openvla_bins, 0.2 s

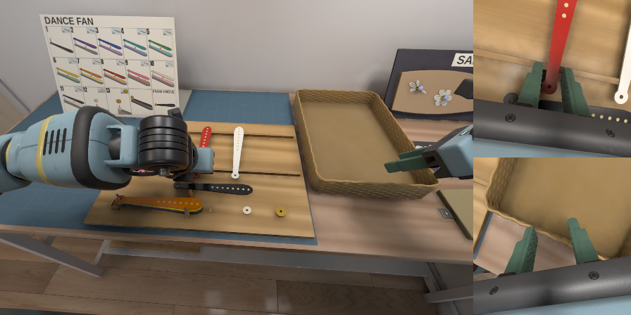R 330 9 402, -27 23 94, 86 -39 34, 39. L -100 27 500, 4 22 98, 100 4 -5, 24. Base. Camera 432, 0 -65 -76

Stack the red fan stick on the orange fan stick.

128 128 128 128 128 128 92 128 128 128 128 128 128 46 128 128 128
